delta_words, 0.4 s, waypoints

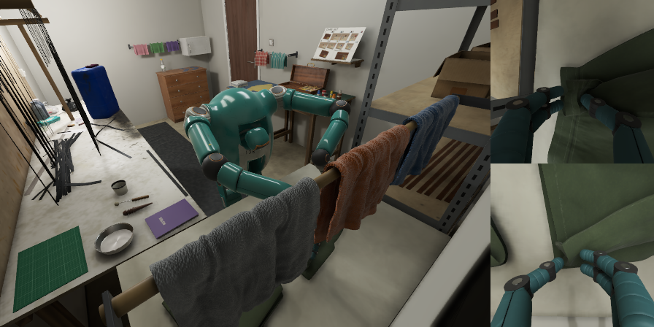R 172 687 454, 9 98 -15, 78 2 62, 23, tips 0 -21 146, 12 19 147, -12 19 146. L 404 688 794, 51 85 10, -68 47 -56, 24, tips 0 21 145, 12 -20 146, -12 -20 147. Base. Camera 1554, -3 54 84, 100 5 0

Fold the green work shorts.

R left 4 up 12 near 1 tipnear 1 tipright 1 open 12t500494500i500506500m500506500 L left 3 up 12 tipnear 1 cw 1 tipleft 1 open 12t500506500i500494500m500494500 B500500500
